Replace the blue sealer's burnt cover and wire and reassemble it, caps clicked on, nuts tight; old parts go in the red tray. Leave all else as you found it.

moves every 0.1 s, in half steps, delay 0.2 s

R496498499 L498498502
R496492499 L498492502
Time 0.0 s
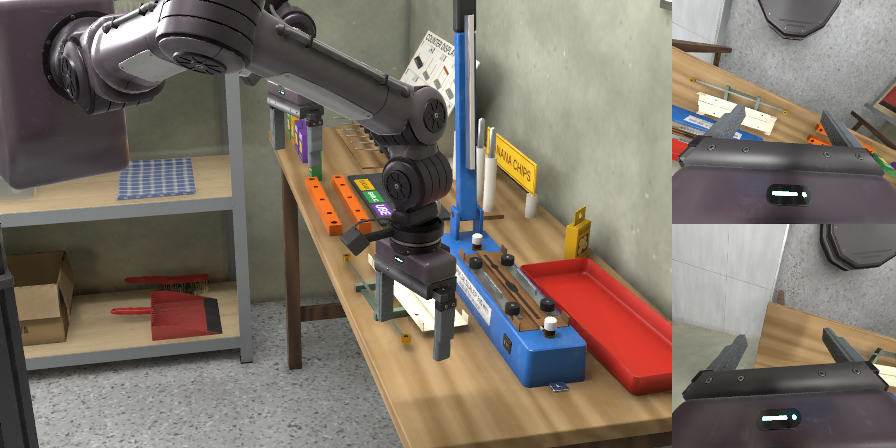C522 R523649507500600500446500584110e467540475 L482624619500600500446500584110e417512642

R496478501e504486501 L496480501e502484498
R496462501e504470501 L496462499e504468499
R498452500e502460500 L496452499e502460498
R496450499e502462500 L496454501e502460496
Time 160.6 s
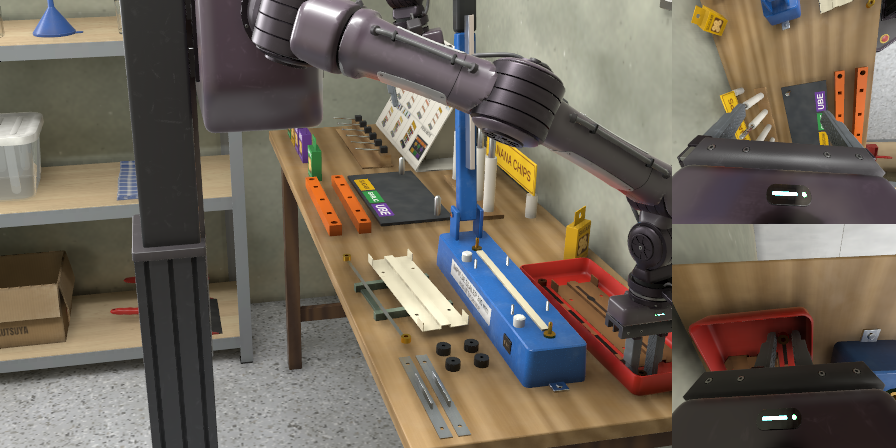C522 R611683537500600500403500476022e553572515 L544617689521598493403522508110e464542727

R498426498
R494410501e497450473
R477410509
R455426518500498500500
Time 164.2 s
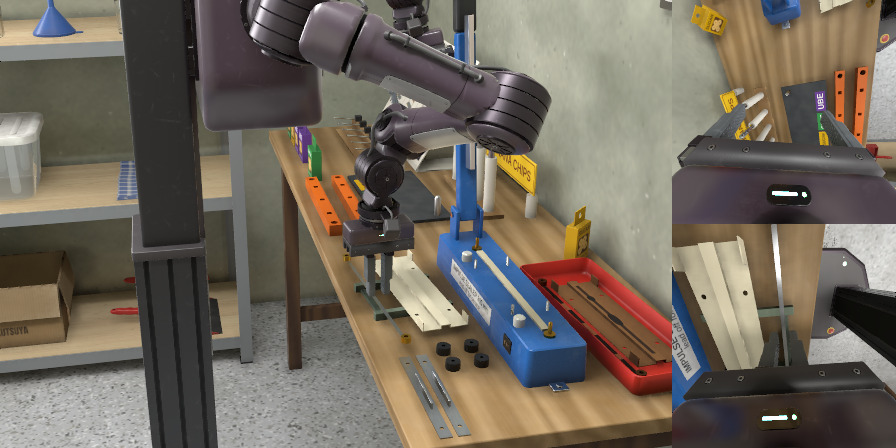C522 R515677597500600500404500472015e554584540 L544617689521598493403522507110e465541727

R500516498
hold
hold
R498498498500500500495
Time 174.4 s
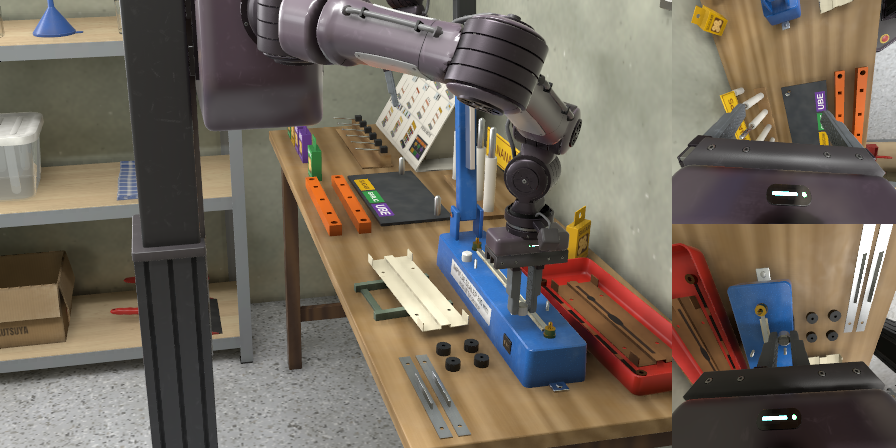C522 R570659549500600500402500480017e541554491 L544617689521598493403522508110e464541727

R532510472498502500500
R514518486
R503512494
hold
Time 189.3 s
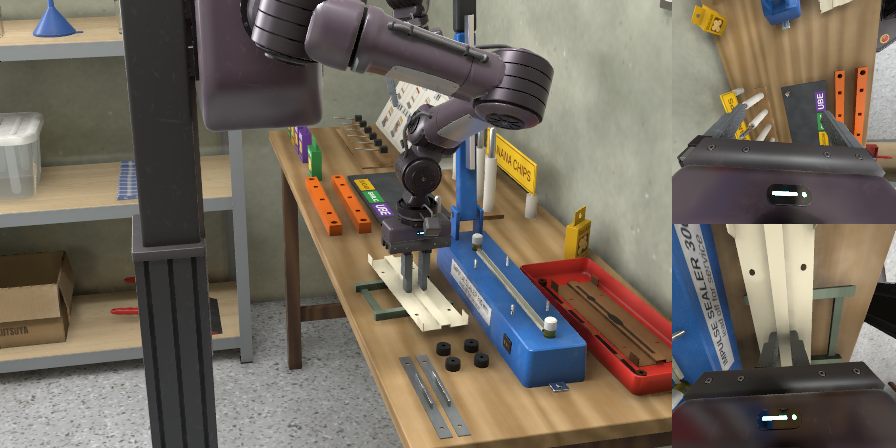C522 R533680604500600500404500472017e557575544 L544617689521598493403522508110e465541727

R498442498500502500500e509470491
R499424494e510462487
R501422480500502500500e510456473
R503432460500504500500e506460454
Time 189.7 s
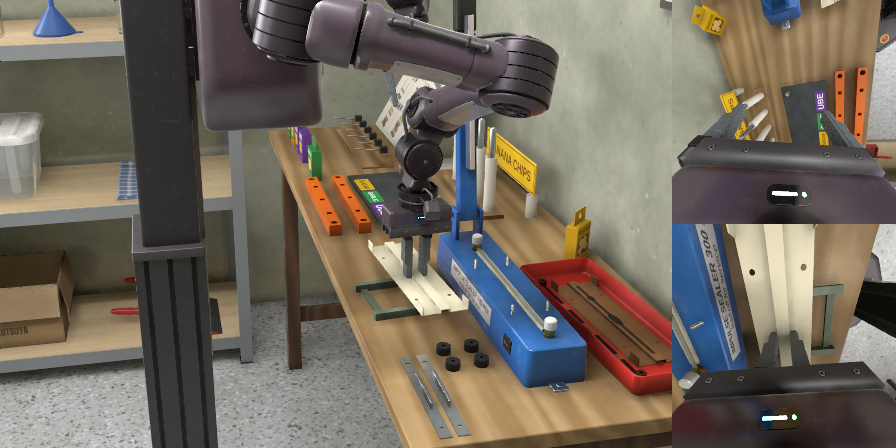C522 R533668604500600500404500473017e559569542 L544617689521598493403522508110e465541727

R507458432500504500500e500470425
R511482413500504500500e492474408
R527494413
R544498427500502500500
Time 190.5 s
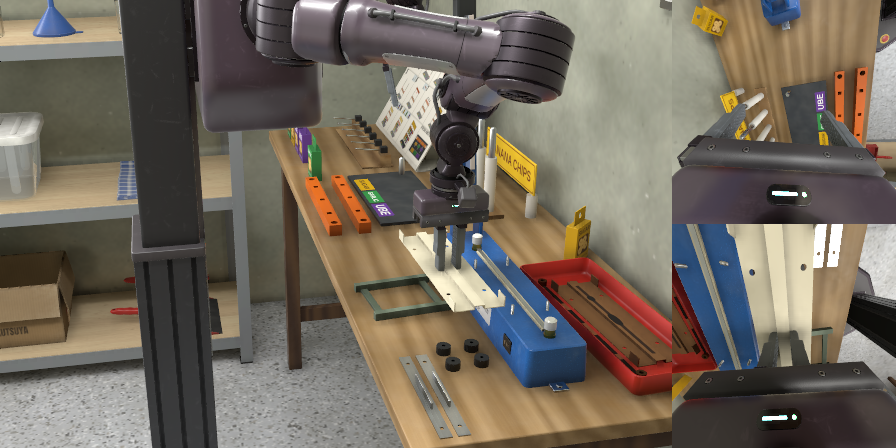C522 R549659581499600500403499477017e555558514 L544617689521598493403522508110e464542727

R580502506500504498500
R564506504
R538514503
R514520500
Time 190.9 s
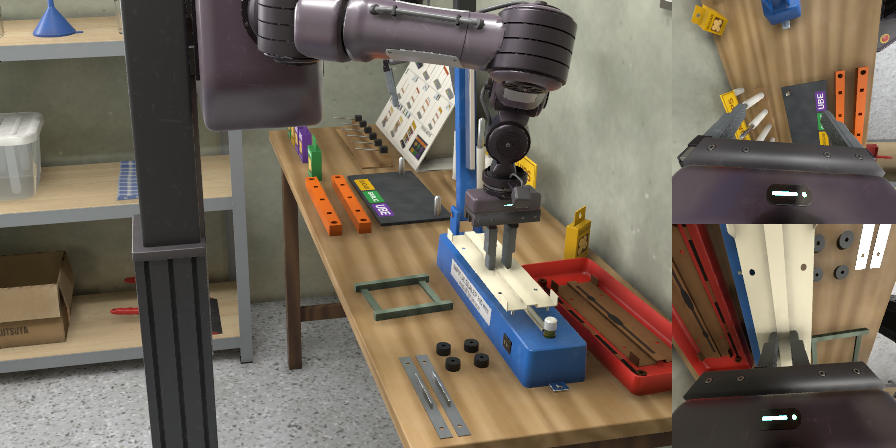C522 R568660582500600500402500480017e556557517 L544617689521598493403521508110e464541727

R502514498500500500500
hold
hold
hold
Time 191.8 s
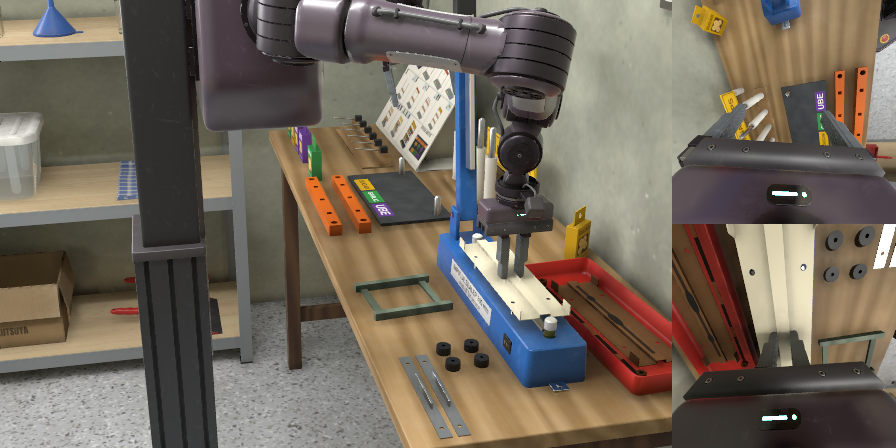C522 R570664582500600500402500480017e557559518 L544617689521598493403522508110e464542727

R498510498
R498510498
R498510498
R498508500500500498500
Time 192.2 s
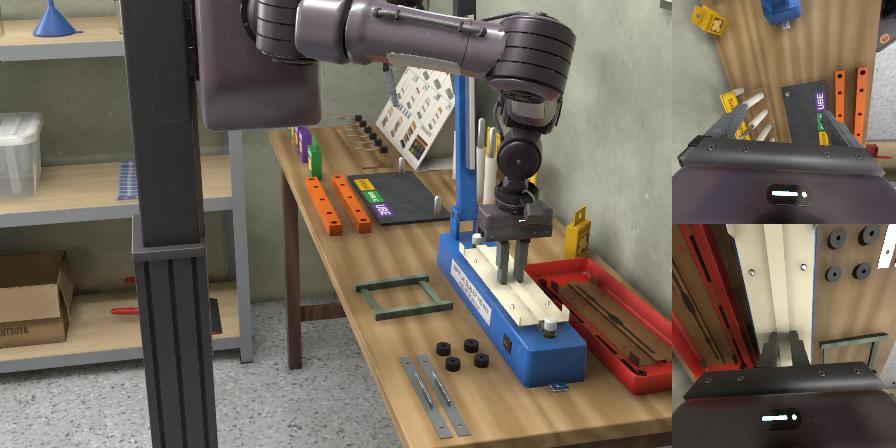C522 R570666582500600500402500480017e557560519 L544617689521598493403522508110e464542727

R498508500
hold
hold
R500500498
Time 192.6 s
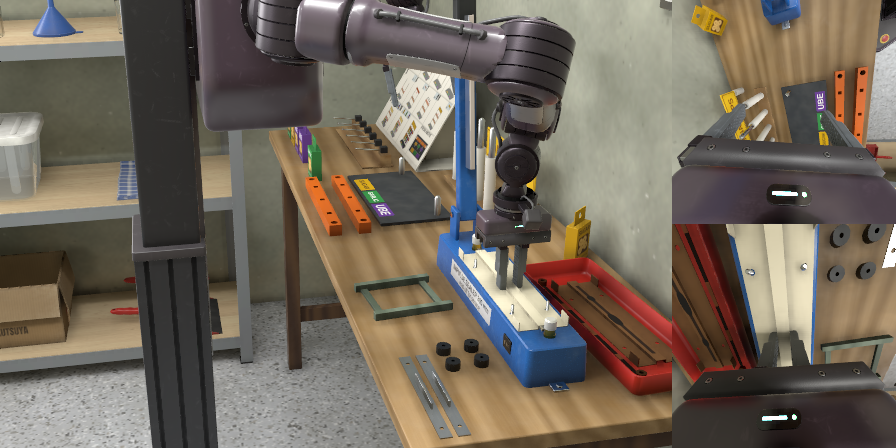C522 R570668583500600500402500480017e557561519 L544617689521598493403522508110e464541727

hold
R498500498500500500509
hold
hold
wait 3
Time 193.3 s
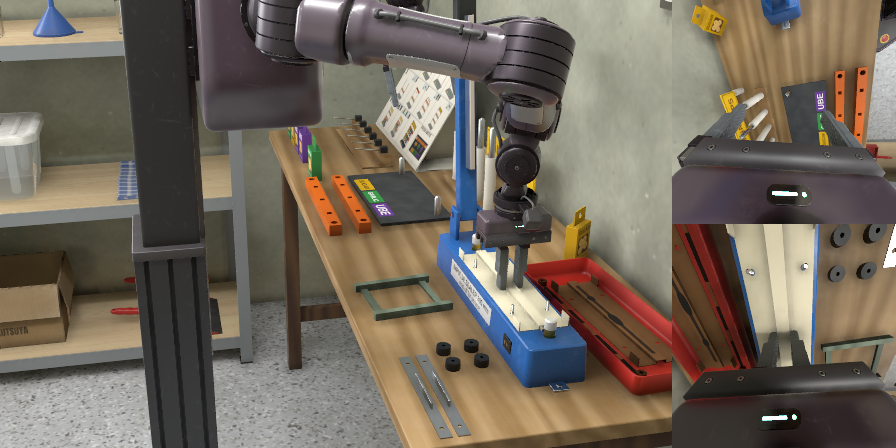C522 R570668582500600500402500480026e557562520 L544617689521598493403522508110e464541727

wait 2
R498476498
R497456496500500500489
R486454480
R473464458e486474456
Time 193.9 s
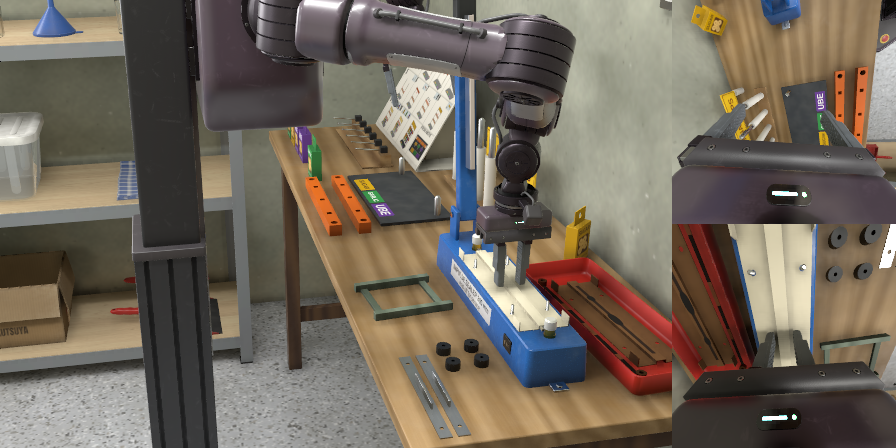C522 R569662582500600500402500480026e556559518 L544617689521598493403522508110e464541727

R460478434e474480436
R448494415e460490418
R444500406e449496413
R442500406e440494416
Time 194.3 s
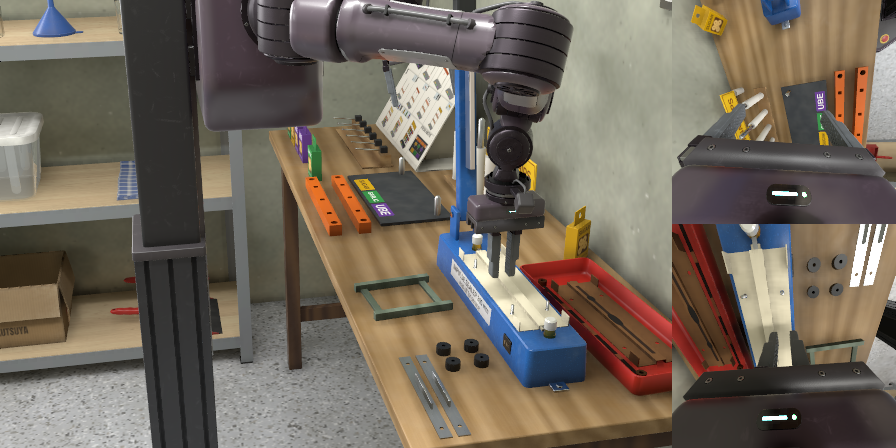C522 R562659569500600500402501480015e550555504 L544617689521598493403522508110e464541727

R441500408500502500500
R443500410
R441500408
R443502410
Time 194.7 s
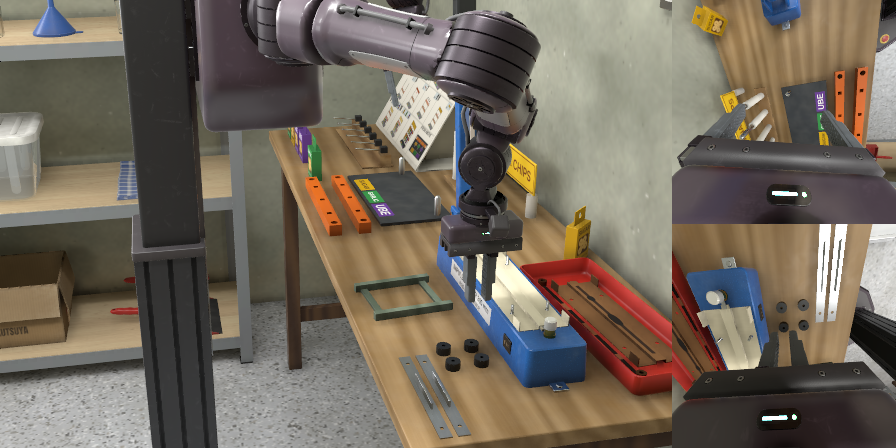C522 R547659546501600500402501481015e533555485 L544617689521598493403522508110e464542727

R448518419
R456538432
R475558458
R492572485e519518509
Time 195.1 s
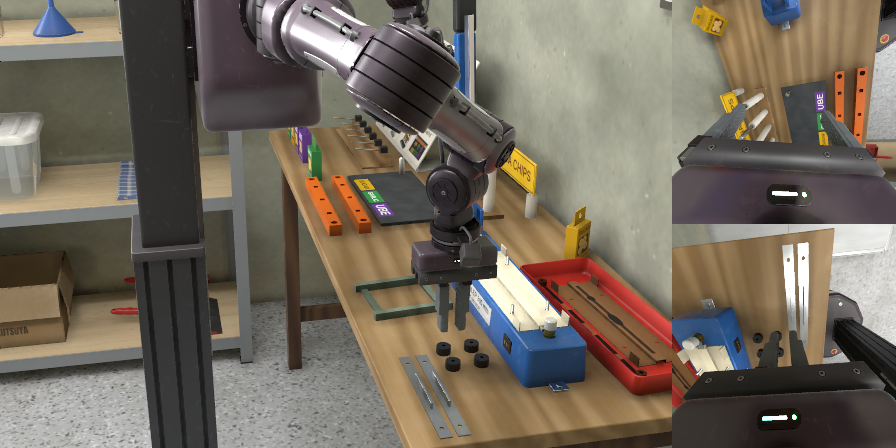C522 R538663531500600500402501481015e511555472 L544617688521598493403522508110e465541727

R499564496e530522516
R498544500
R498520502
hold
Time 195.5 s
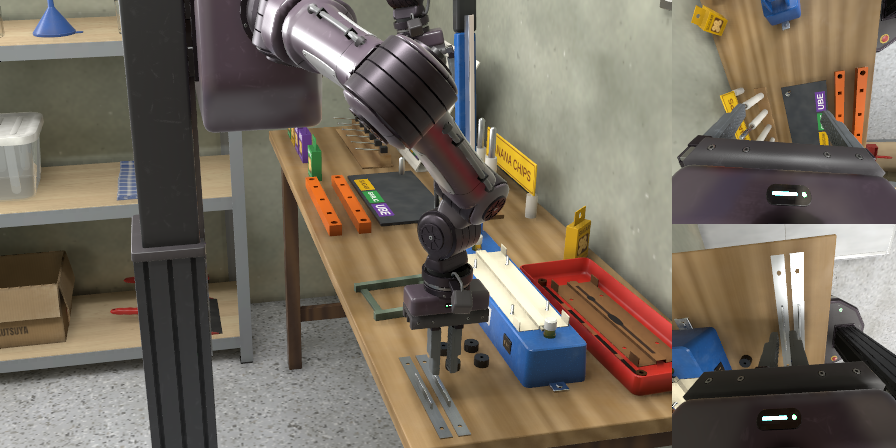C522 R537677529500600500402500481015e516559474 L544617689521598493403521508110e465541727

R498498500
hold
hold
hold
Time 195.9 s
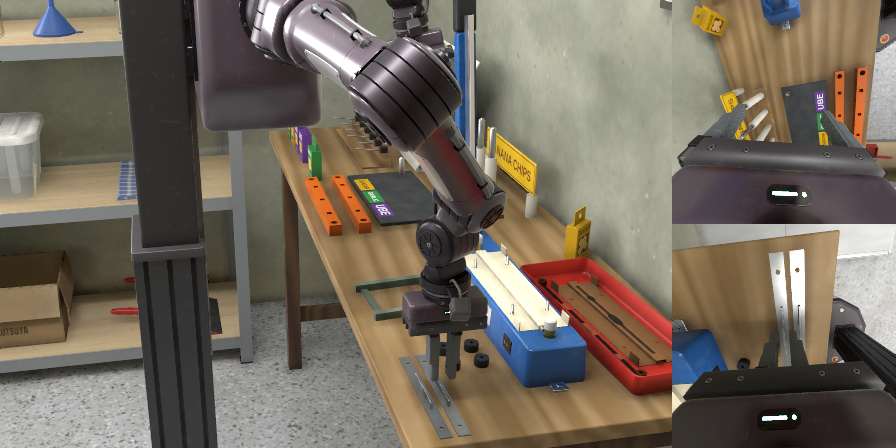C522 R537677529500600500402500481015e516559474 L544617689521598493403522508110e465541727

R500500500
hold
hold
R498510502
R498522502
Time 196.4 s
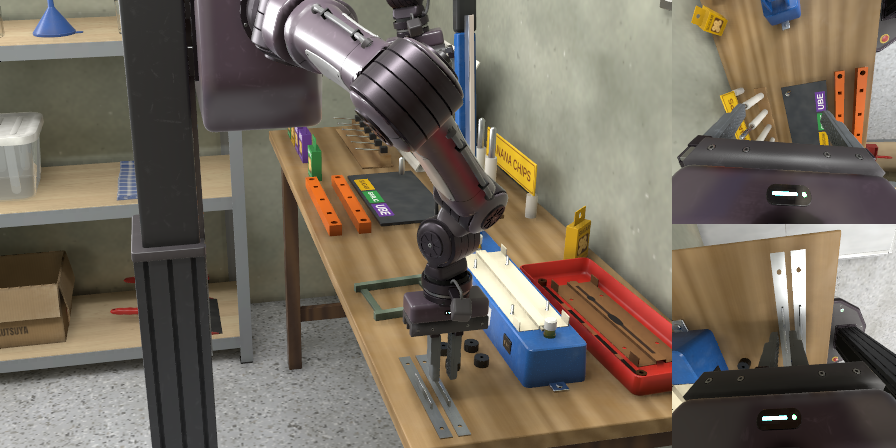C522 R537677529500600500402500481015e516559474 L544617689521598493403521508110e465541727

R496526499500500502500
R498522500
R498514500
hold
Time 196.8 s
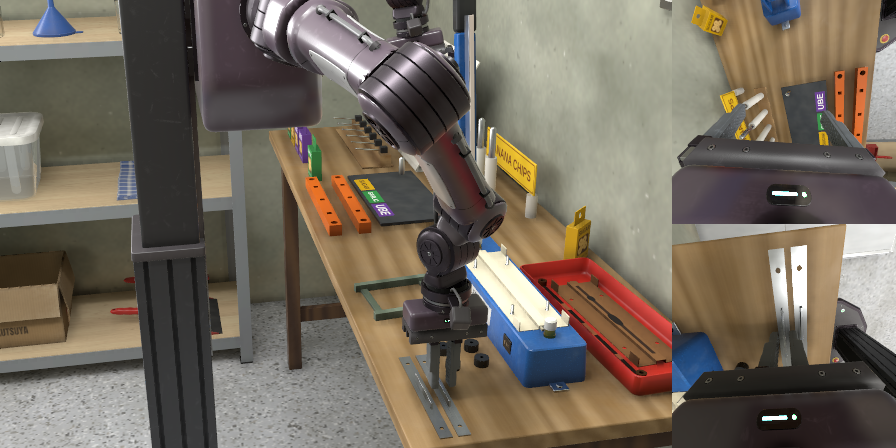C522 R537682529499600500402500481015e520562476 L544617689521598493403522508110e465541727

hold
R498498500500500500485
hold
hold
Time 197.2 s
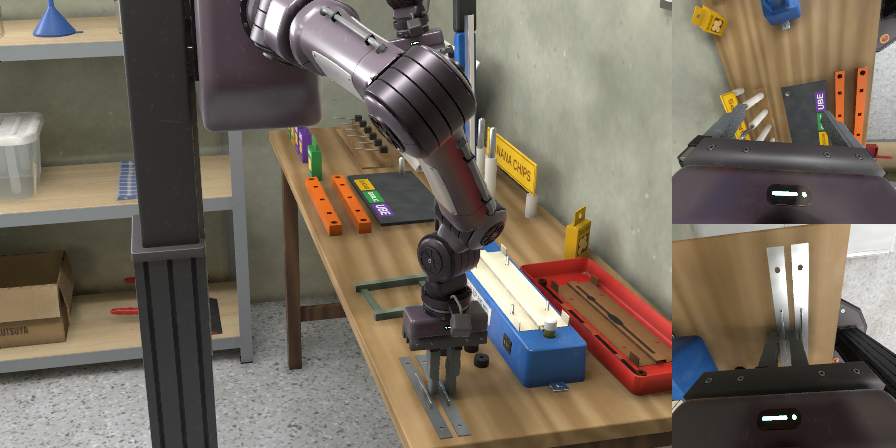C522 R537683529499600500402499481015e520562476 L544617689521598493403522508110e465541727

hold
hold
hold
hold
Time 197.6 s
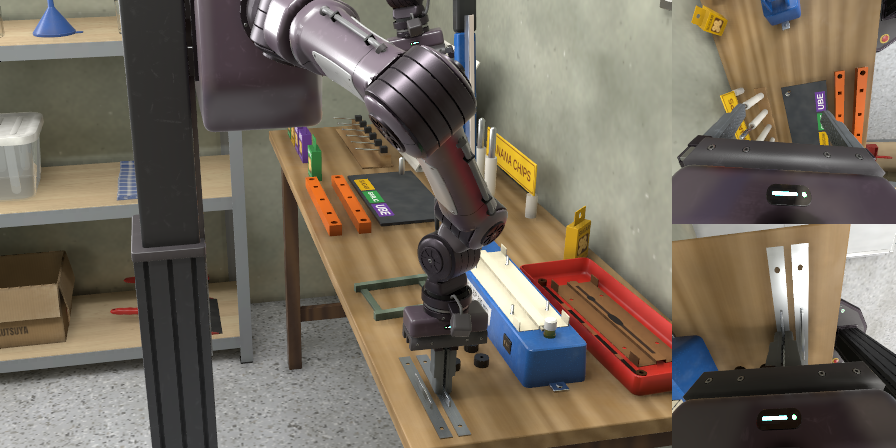C522 R537683529499600500402499481002e520562476 L544617689521598493403522508110e465541727

hold
hold
hold
R496498499
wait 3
R498480500
R498458500
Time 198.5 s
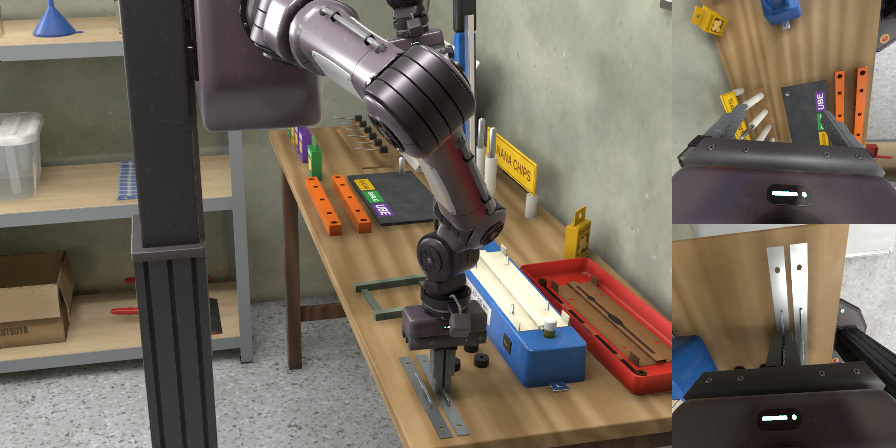C522 R536683529499600500402499481002e520562476 L544617689521598493403522508110e465541727

R498436500
R500420502
R508418513
R519426529
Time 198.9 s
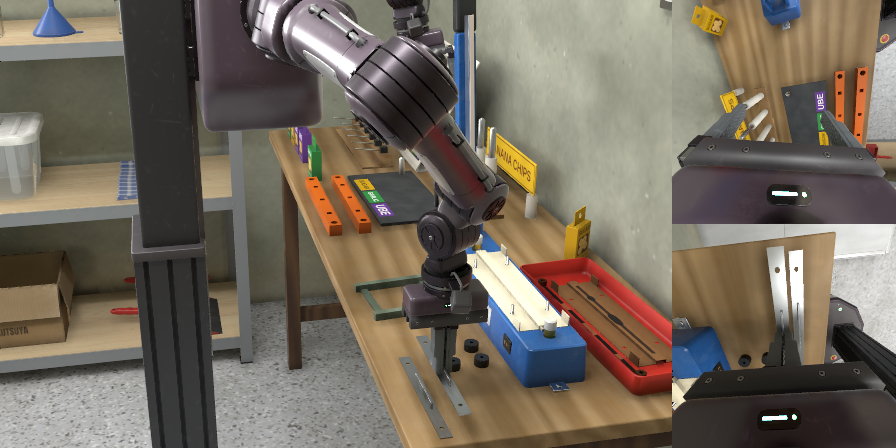C522 R536670529500600500402500481002e512557472 L544617689521598493403522508110e465541727

R536452551
R552478569
R557492578e605502562
R556496580500500498500
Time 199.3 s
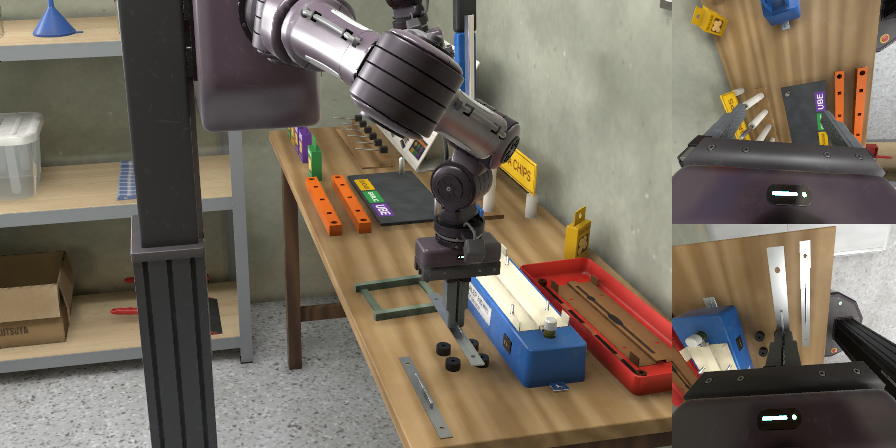C522 R544659540499600500402499481002e522557477 L544617689521598493403522508110e465541727

R556498580
R554498580
R557498578
R557498578
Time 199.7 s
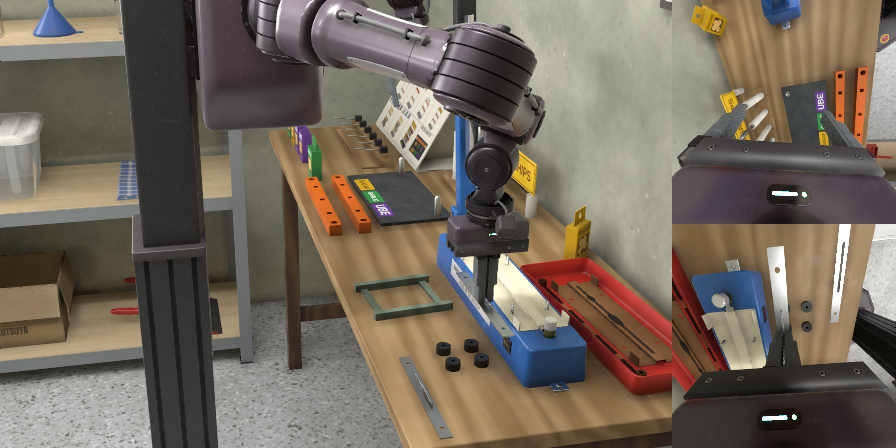C522 R559659560500600500402500481002e541558493 L544617689521598493403522508110e465541727

R557498578
R555498576
R548500569e537498575
R541502558e528500566
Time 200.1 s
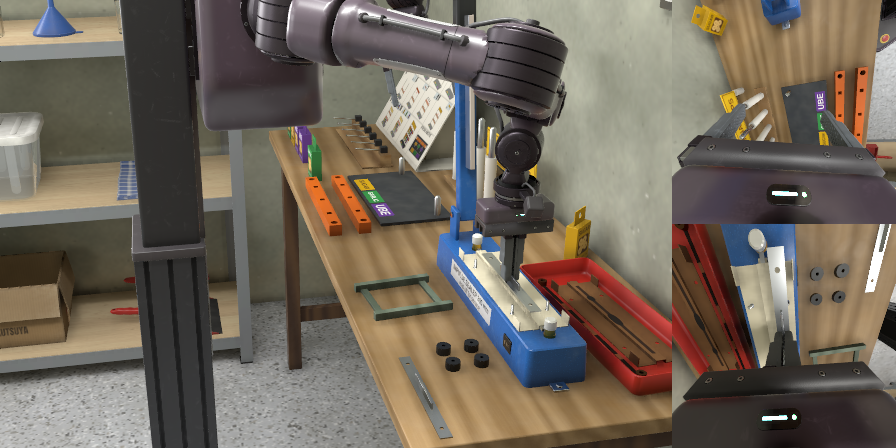C522 R572659577500600500402500481002e553560510 L544617689521598493403521508110e464541727

R526510534
R510518513
R502514502
hold
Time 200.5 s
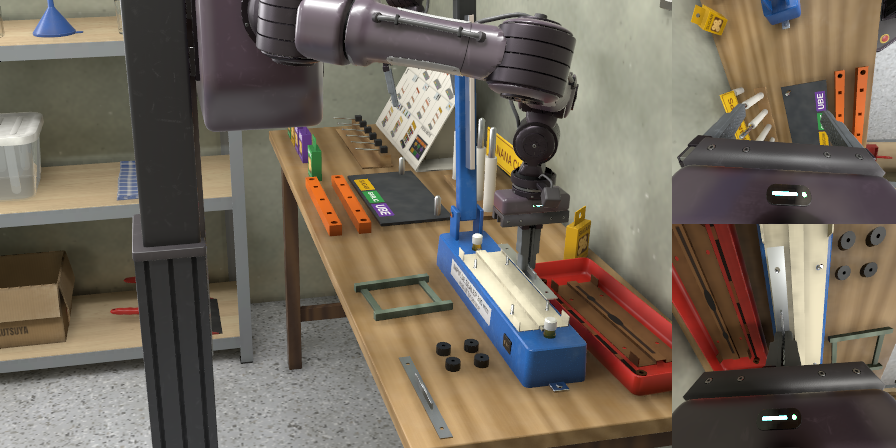C522 R577661584500600500402500481002e557561520 L544617689521598493403522507110e464542727

hold
R498498498
hold
hold
hold
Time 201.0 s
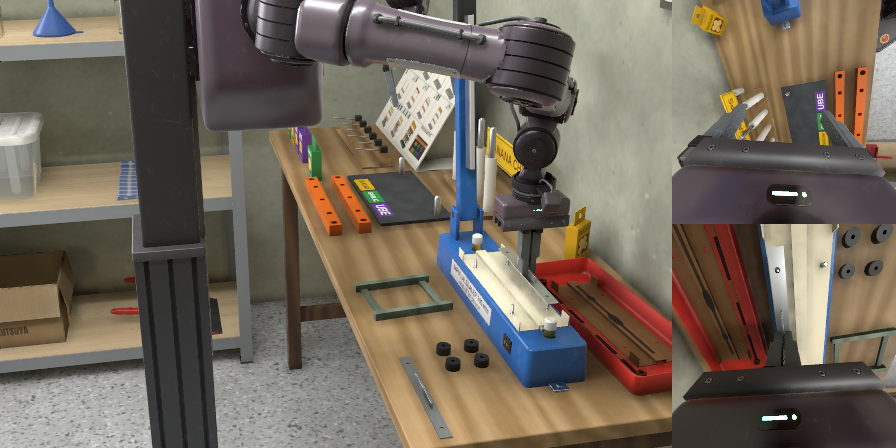C522 R577662584500600500402500481002e557562520 L544617689521598493403522508110e464542727

R499498496
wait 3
R498500498
R500506498
R500510498
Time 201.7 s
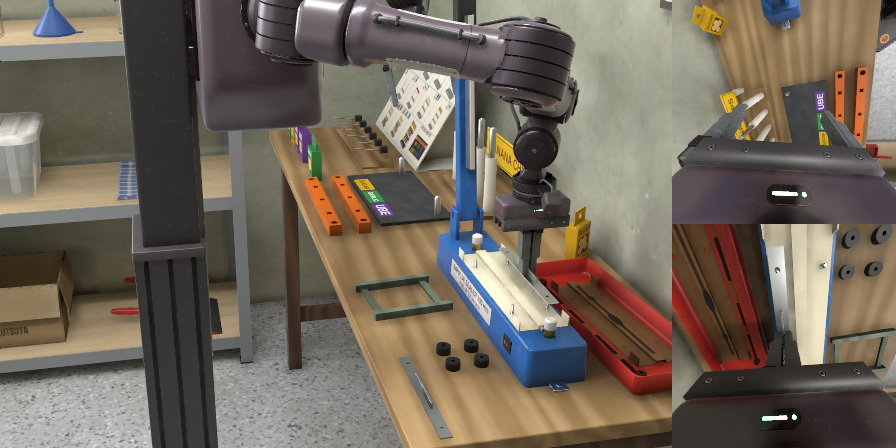C522 R577662584500600500402500481002e557562520 L544617689521598493403522508110e464542727

R498510498500498500500
R498508498
R498510498
R498510498
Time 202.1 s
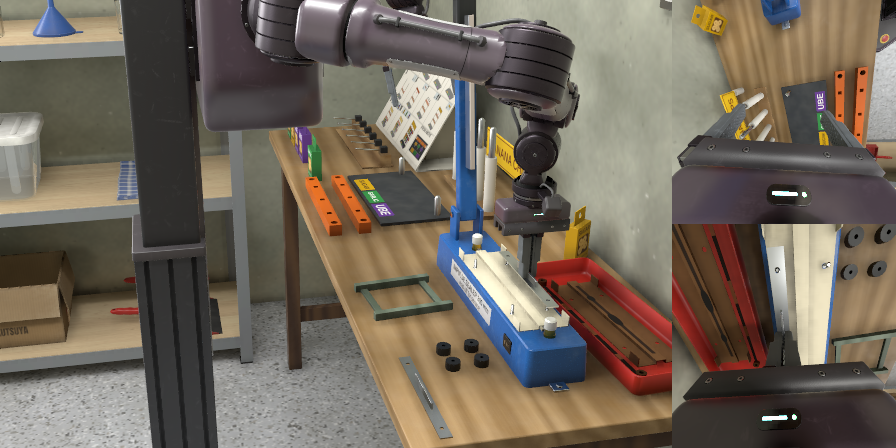C522 R577664584500600500402500480002e557563520 L544617689521598493403522508110e464542727

R498510498
R498508498
R498506498
hold
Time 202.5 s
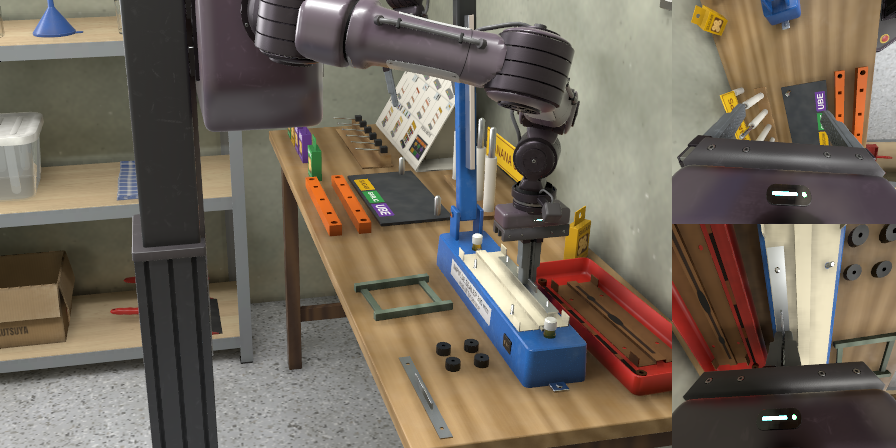C522 R577667584500600500402500480002e557564521 L544617689521598493403522508110e464542727

hold
R498500498500500500512
hold
hold
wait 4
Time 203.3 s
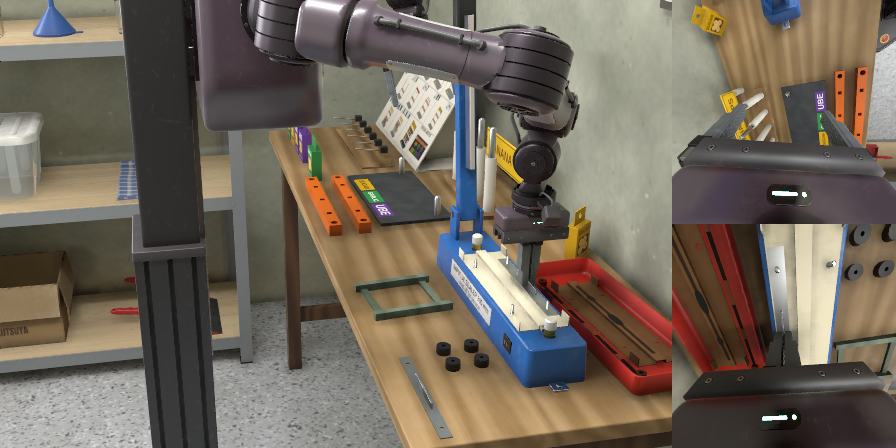C522 R577667584500600500402500480002e557565521 L544617689521598493403522508110e464542727

hold
hold
hold
R498476498
R497458496
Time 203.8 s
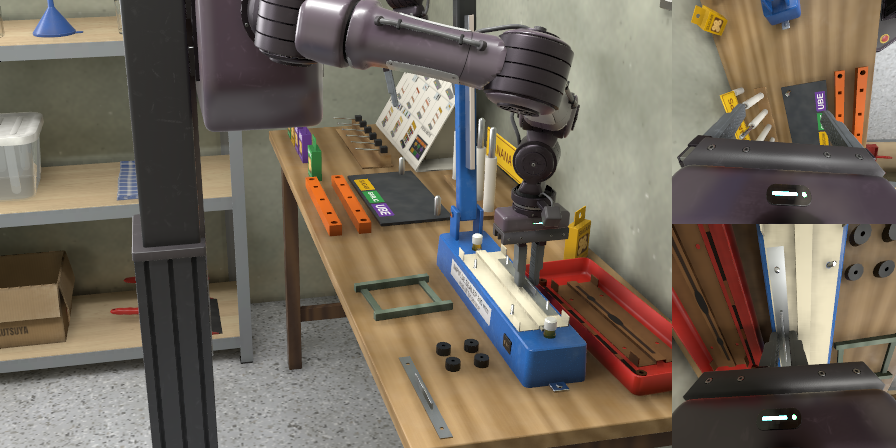C522 R577668584500600500402500480014e557565521 L544617689521598493403522508110e464542727

R482458480
R467468461
R451480439
R437494423e467486429
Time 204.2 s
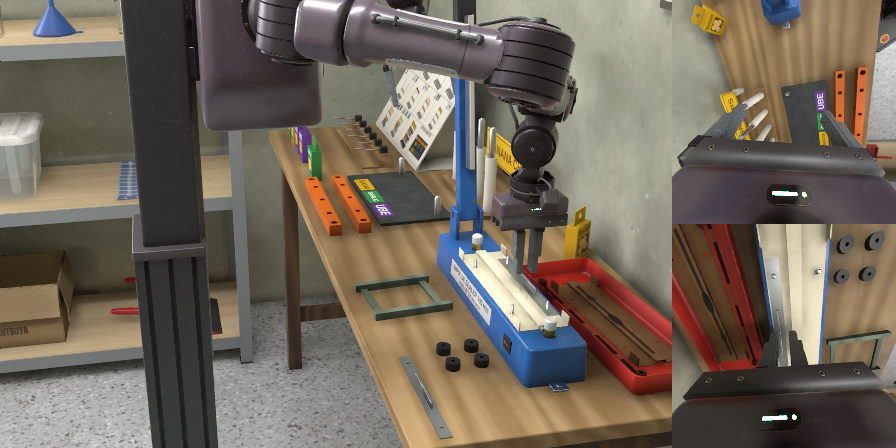C522 R574659580500600500402500480014e555561514 L544617689521598493403522508110e464542727

R430500416e457488424
R430500418
R432500419
R432500419
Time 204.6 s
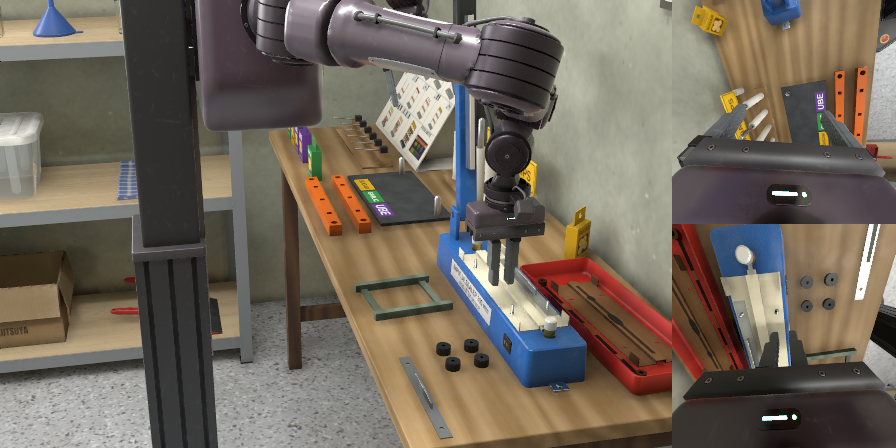C522 R557659560500600500402500480014e545558497 L544617689521598493403522508110e464542727

R432500419
R432500419
R432500419
R432504421
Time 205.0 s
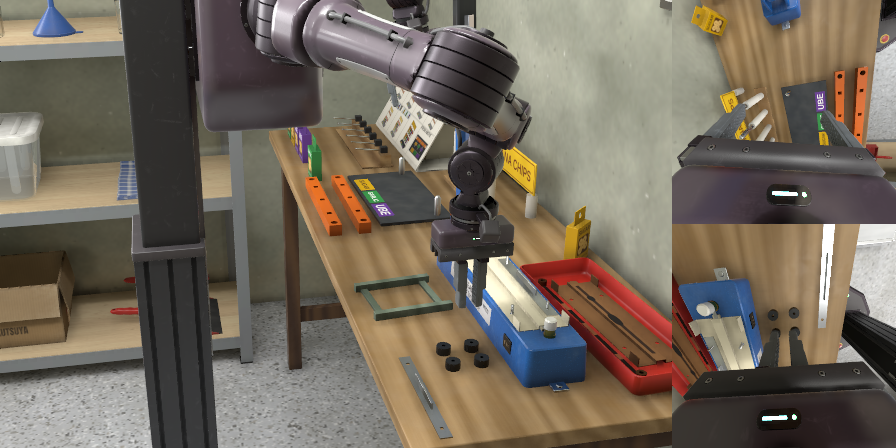C522 R544659545500600500402500480014e527557480 L544617689521598493403522508110e464542727

R440518430
R451538443
R472560466498500500500
R492572487
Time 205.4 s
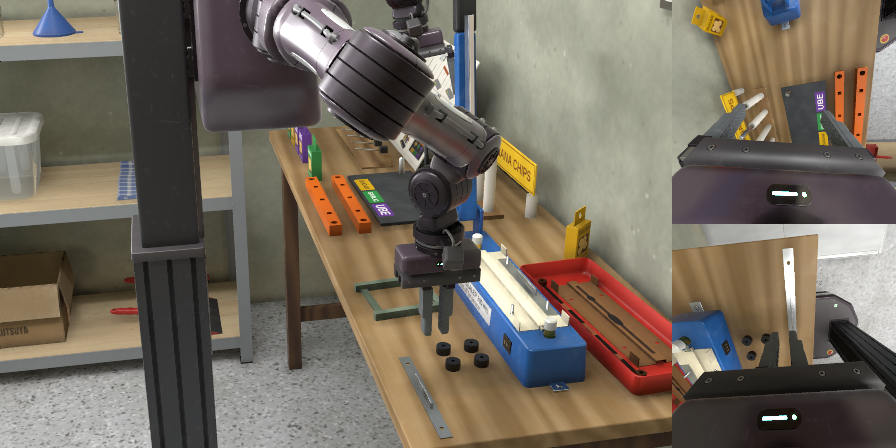C522 R531663529500600500402500480014e505556470 L544617688521598493403522508110e465541727

R500562498
R500542500
R496520499
hold
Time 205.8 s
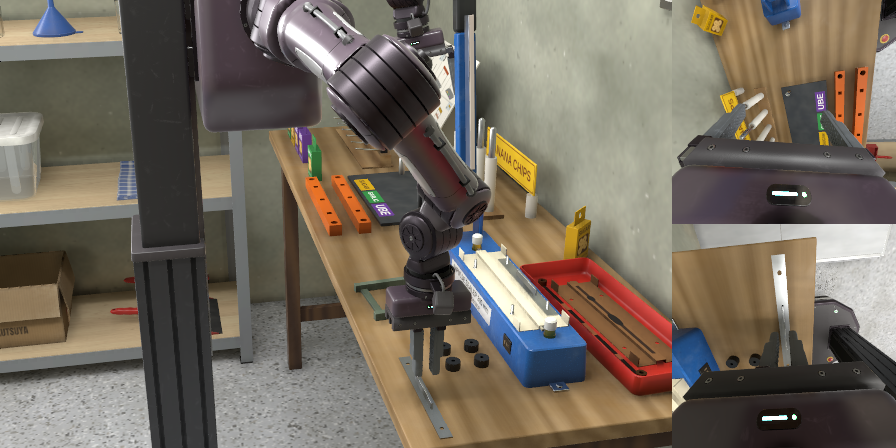C522 R530677528500600499402500480014e511559472 L544617689521598493403521508110e465541727

hold
hold
hold
hold
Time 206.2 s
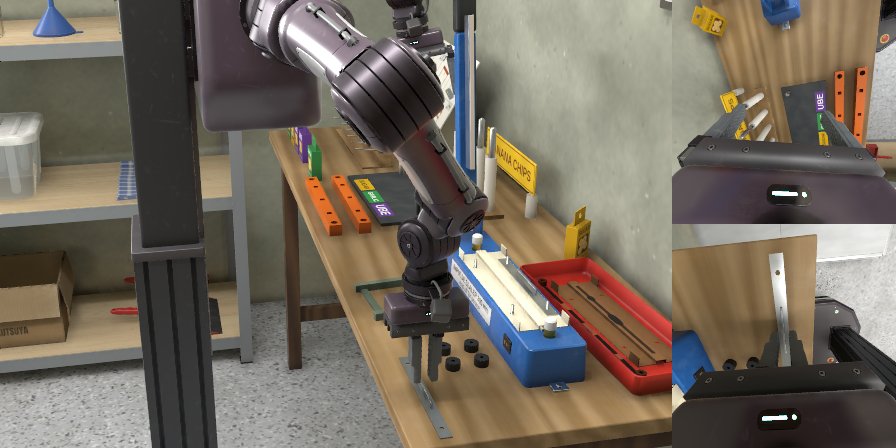C522 R530677528500600500402500480014e512559472 L544617689521598493403522508110e465541727

R500500502
hold
hold
hold
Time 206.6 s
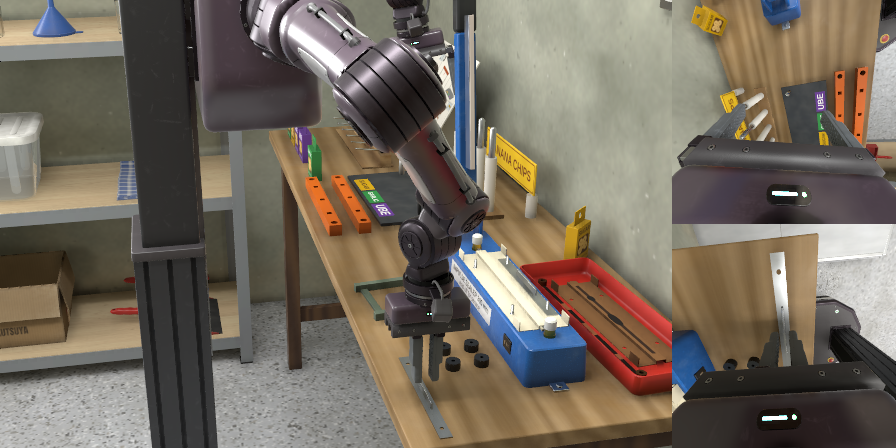C522 R530677528500600500402500480014e512559473 L544617689521598493403521508110e465541727

R498510502
R498522502
R498526500502500500500
R498524500
R496514499
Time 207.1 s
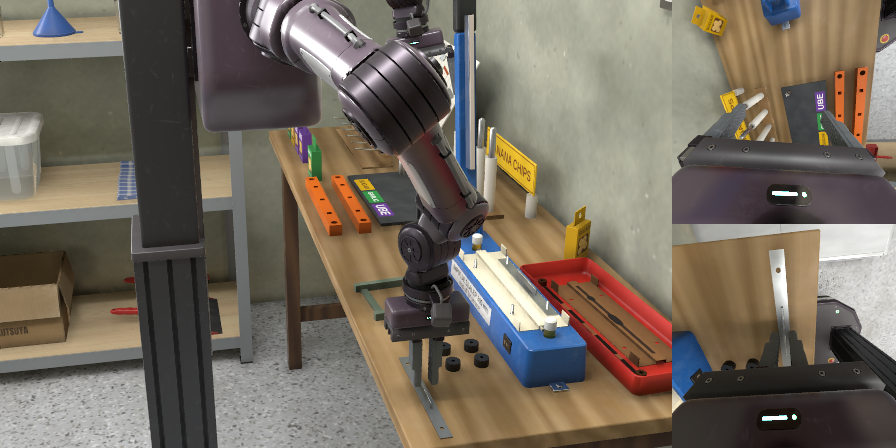C522 R530680528500600500402500480014e514561474 L544617689521598493403522508110e465541727

hold
hold
R500500500500500500486
R500500500
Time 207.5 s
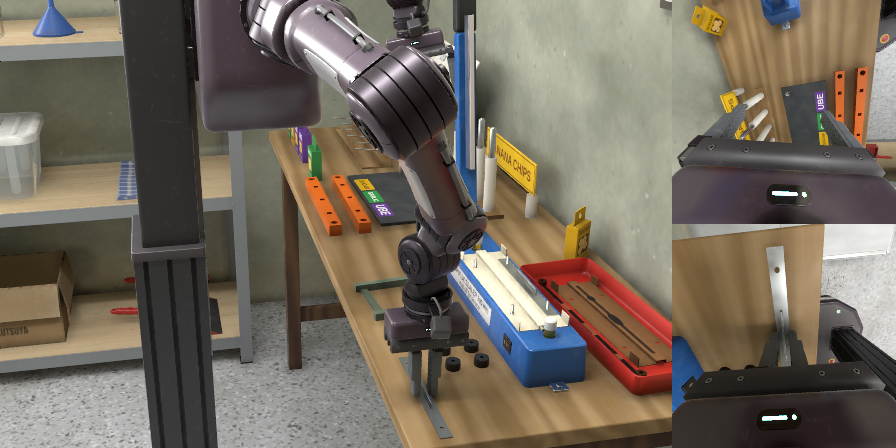C522 R530683528500600500402500481014e515561474 L544617689521598493403522508110e465541727

hold
hold
hold
hold
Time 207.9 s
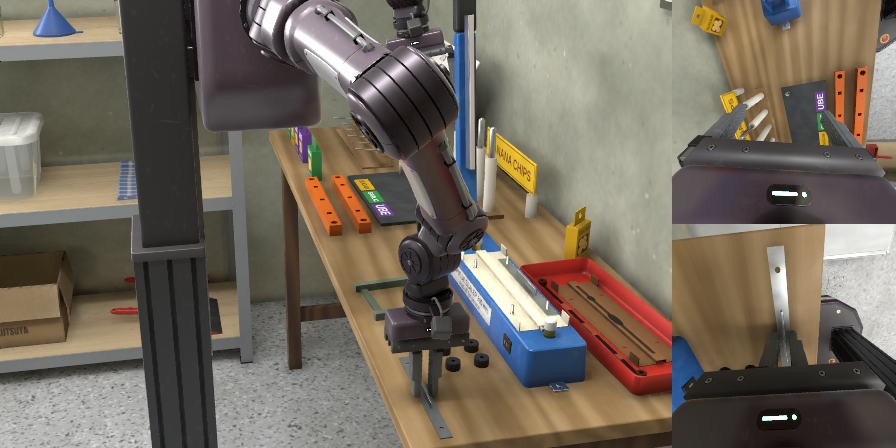C522 R530683528500600500402500481003e515561474 L544617689521598493403522508110e465541727

hold
R498498500
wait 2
R498478500
R498454500
R498430500
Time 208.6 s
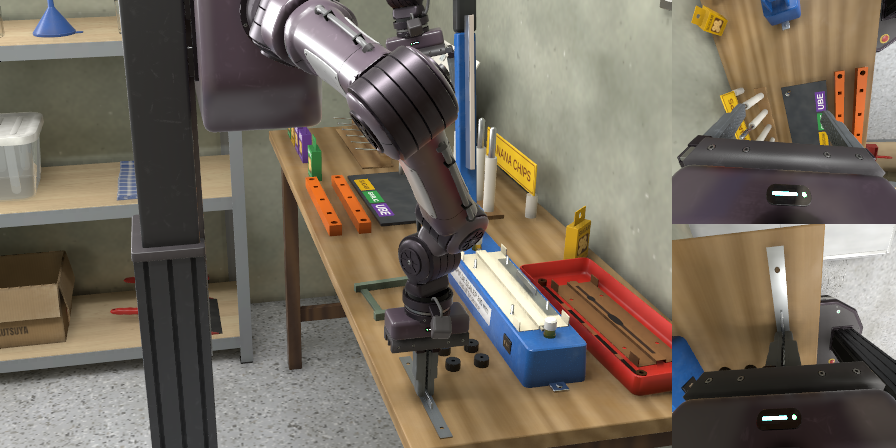C522 R530683528500600500402500480002e514561474 L544617689521598493403521508110e465541727

R499414504
R510416517
R523428537
R538456563
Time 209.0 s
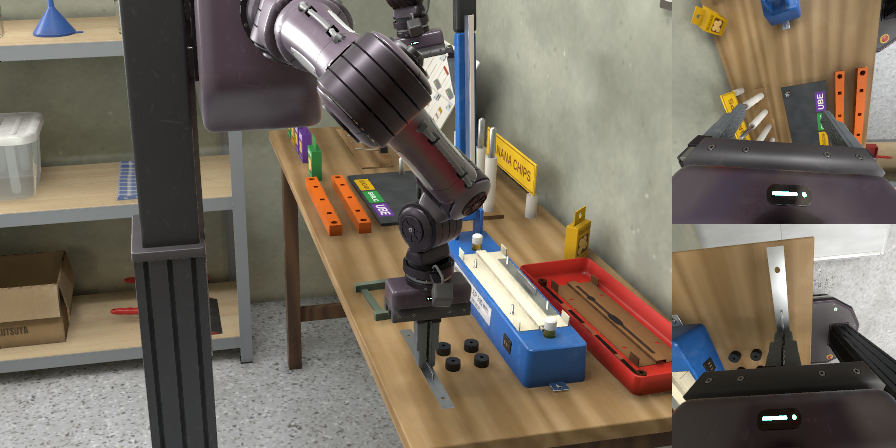C522 R531664530500600501402500481002e506556470 L544617689521598493403522508110e465541727

R548484581
R553496588e619516566
R553498589500500498500e609508575
R551498587
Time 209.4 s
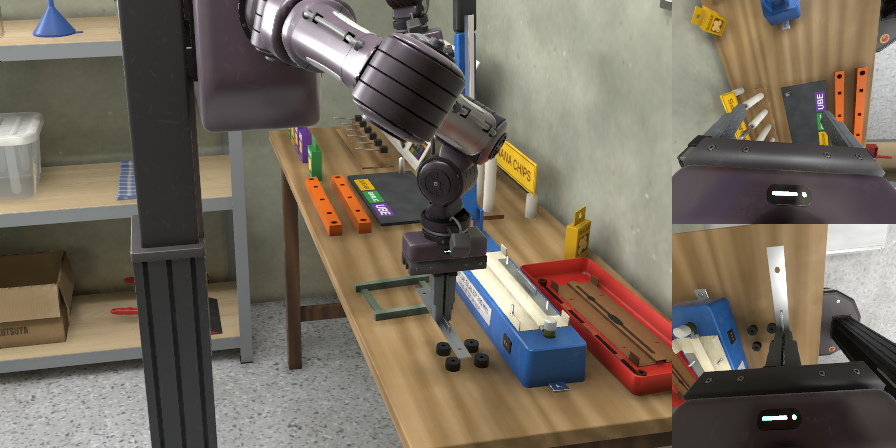C522 R540659544500600500402500481002e527559480 L544617689521598493403521508110e465541727

R549498587
R549498587
R552498585
R548500579
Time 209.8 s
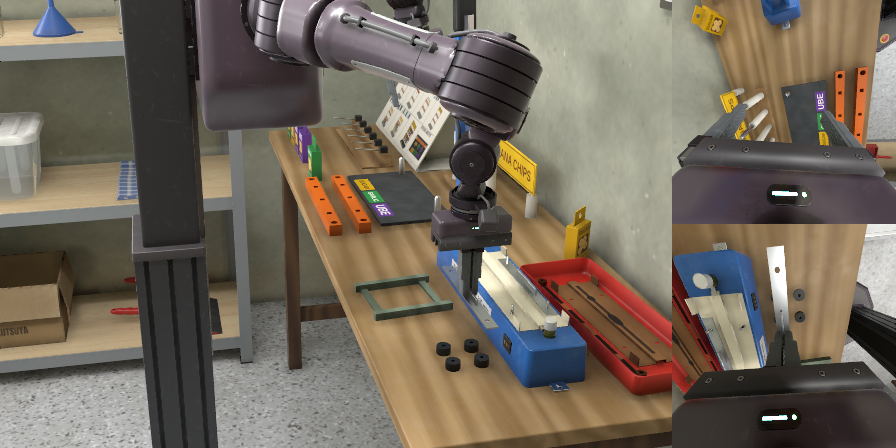C522 R553659566500600500402500481002e545562498 L544617689521598493403522508110e464541727

R540502568
R525512544
R510520517
R502514502
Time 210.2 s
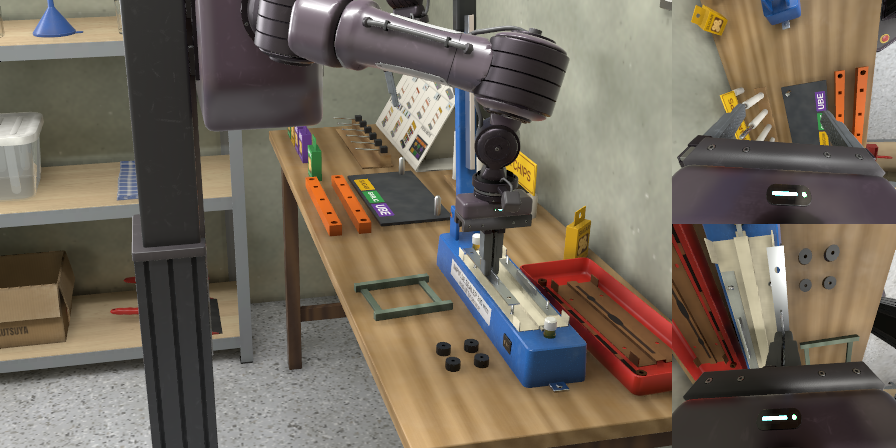C522 R562660581500600500402500481002e554564513 L544617689521598493403521507110e464541727

hold
hold
hold
hold
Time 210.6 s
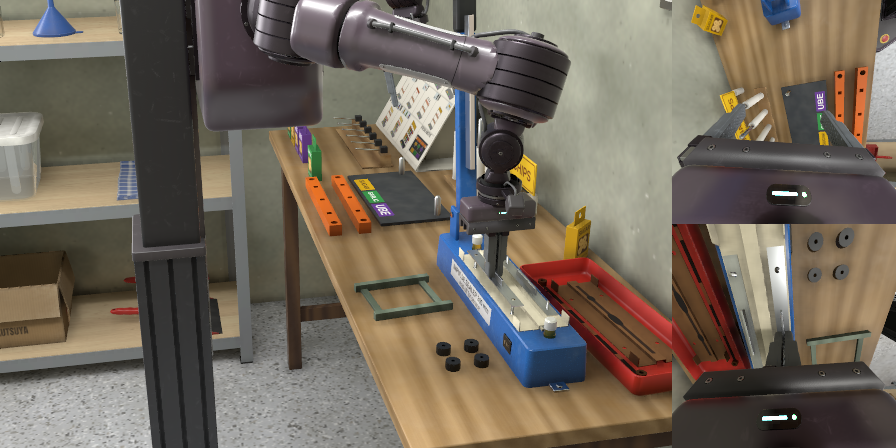C522 R563662581501600500402501481002e554565513 L544617689521598493403522508110e464541727

hold
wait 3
R499502496
R499506496
R499508496
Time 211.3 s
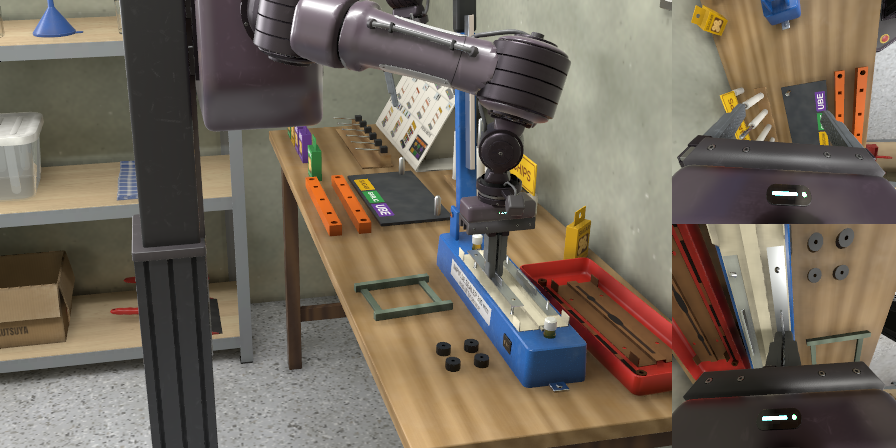C522 R563662581501600500402501481002e554565513 L544617689521598493403522508110e464541727

R498510498500500500500
R498510498
R498510498
R498510498
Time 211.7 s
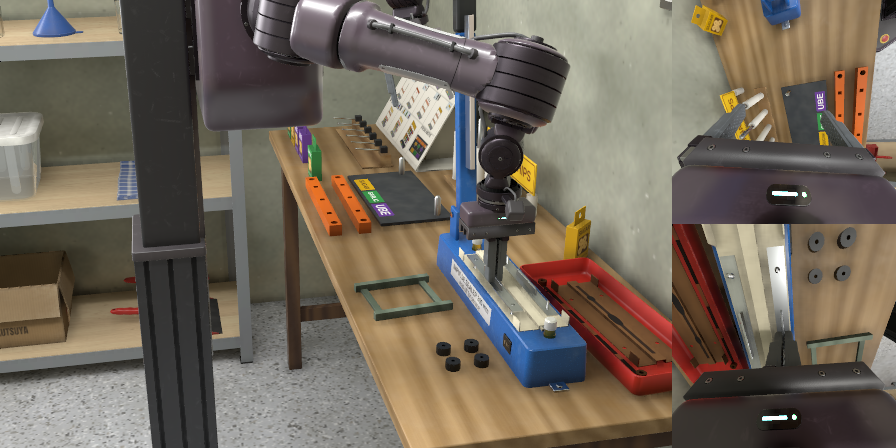C522 R563665581500600500402500481002e553566513 L544617689521598493403522508110e464541727

R498510498e503502508
R498508498e503498506
R498506498
hold
